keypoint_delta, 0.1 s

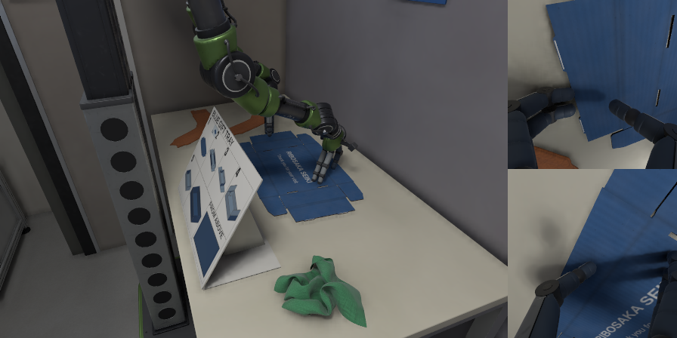R 250 607 966, 9 99 11, -67 14 -73, 84, tips 0 -3 143, 12 97 133, -12 98 134. L 43 617 1244, -1 96 -27, -3 -27 -96, 40, tips 0 29 129, 12 -29 131, -12 -28 131. Base. Camera 625, -2 53 85, 100 4 0

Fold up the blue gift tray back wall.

R499504500504497506498501500t500498501i500500500m500501499 L502502497499500505499498496t500499500i500502501m500500500 B500500500
